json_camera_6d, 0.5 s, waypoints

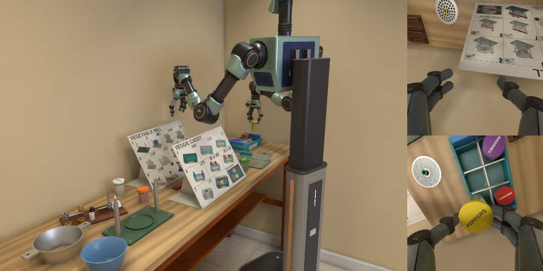R 350 -100 2185, 1 98 22, -60 -17 78, 45, tips 0 -31 145, 12 32 146, -12 31 146. L -151 -137 1826, -14 86 49, -54 35 -77, 71, tips 0 44 145, 12 -44 147, -12 -44 147. Base. Camera 1520, -3 -97 -26
{"right": {"position": [0.350, -0.100, 2.185], "rotation": [-0.797, 0.141, -0.587, -0.604, -0.167, 0.780], "gripper": 0.045, "thumb": [0.000, -0.031, 0.145], "index": [0.012, 0.032, 0.146], "middle": [-0.012, 0.031, 0.146]}, "left": {"position": [-0.151, -0.137, 1.826], "rotation": [0.830, 0.376, -0.412, -0.539, 0.352, -0.765], "gripper": 0.071, "thumb": [0.000, 0.044, 0.145], "index": [0.012, -0.044, 0.147], "middle": [-0.012, -0.044, 0.147]}, "base": [0.000, 0.000, 0.000]}

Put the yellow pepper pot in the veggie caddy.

{"right": {"position": [0.254, -0.081, 2.199], "rotation": [-0.790, 0.189, -0.584, -0.613, -0.203, 0.764], "gripper": 0.031, "thumb": [0.000, -0.001, 0.134], "index": [0.012, 0.007, 0.140], "middle": [-0.012, 0.007, 0.140]}, "left": {"position": [-0.152, -0.136, 1.826], "rotation": [0.830, 0.375, -0.412, -0.539, 0.353, -0.765], "gripper": 0.072, "thumb": [0.000, 0.045, 0.145], "index": [0.012, -0.044, 0.147], "middle": [-0.012, -0.044, 0.147]}, "base": [0.000, 0.000, 0.000]}
